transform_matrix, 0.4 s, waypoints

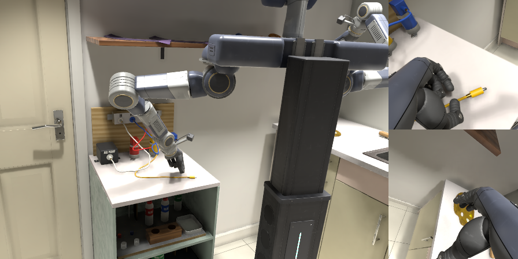R 373 -438 538, 0 0 -100, 100 0 0, 96, tips 15 -12 123, 21 106 124, 4 106 125, -13 107 122, -28 104 102. L 370 243 32, -13 -33 -93, -98 21 5, 6, tips 17 -32 106, 18 -62 107, 6 -44 74, -10 -40 66, -21 -39 59. Base. Camera -856 519 640, 92 -24 -31, -23 -97 6
right matrix: 0.000 1.000 -0.002 0.373 1.000 0.000 0.001 -0.438 0.001 -0.002 -1.000 0.538; gripper: 0.096; thumb: 0.015 -0.012 0.123; index: 0.021 0.106 0.124; middle: 0.004 0.106 0.125; ring: -0.013 0.107 0.122; little: -0.028 0.104 0.102
left matrix: -0.182 -0.975 -0.125 0.370 -0.918 0.214 -0.334 0.243 0.352 0.054 -0.934 0.032; gripper: 0.006; thumb: 0.017 -0.032 0.106; index: 0.018 -0.062 0.107; middle: 0.006 -0.044 0.074; ring: -0.010 -0.040 0.066; little: -0.021 -0.039 0.059
base: 0.000 0.000 0.000

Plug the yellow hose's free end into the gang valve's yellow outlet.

right matrix: 0.000 1.000 -0.001 0.373 1.000 0.000 0.001 -0.438 0.001 -0.001 -1.000 0.538
left matrix: -0.182 -0.975 -0.127 0.367 -0.918 0.215 -0.334 0.236 0.353 0.056 -0.934 0.030; gripper: 0.008; thumb: 0.017 -0.030 0.106; index: 0.017 -0.064 0.107; ring: -0.010 -0.040 0.065; little: -0.021 -0.038 0.059
